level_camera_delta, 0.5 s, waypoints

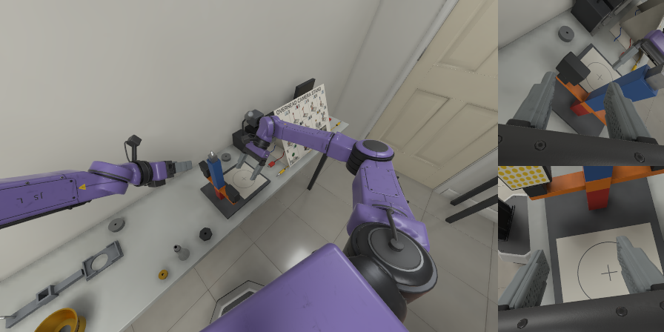R -13 545 446, -45 78 -44, -70 0 72, 78. L -231 424 373, 42 58 70, 90 -34 -26, 56. Base. Camera 659, 0 75 66, 100 0 0

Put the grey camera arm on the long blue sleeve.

R500500500 L360511487463382418500 B500500500
